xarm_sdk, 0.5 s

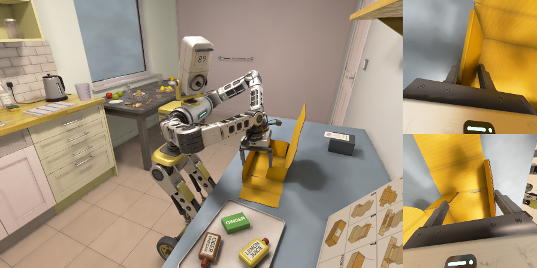R 448 -169 927, 16 0 -99, -99 -3 -16, 103. L 476 69 879, 43 10 -90, 3 -99 -10, 38. Base. Camera 584 -982 1434, -40 82 -42, 90 43 -2
right.set_servo_cartesian([448.2, -169.5, 926.9, -170.9, -0.3, -88.1])
right.set_gripper_position(796)
left.set_servo_cartesian([476.3, 69.0, 878.8, -173.9, -25.3, -0.6])
left.set_gripper_position(297)
base.move(0.0, 0.0, 0.0)

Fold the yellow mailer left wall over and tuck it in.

right.set_servo_cartesian([447.7, -167.5, 920.3, -171.2, 0.1, -88.1])
right.set_gripper_position(742)
left.set_servo_cartesian([476.8, 61.0, 863.7, -177.5, -28.5, 2.5])
left.set_gripper_position(359)
base.move(0.0, 0.2, 0.0)
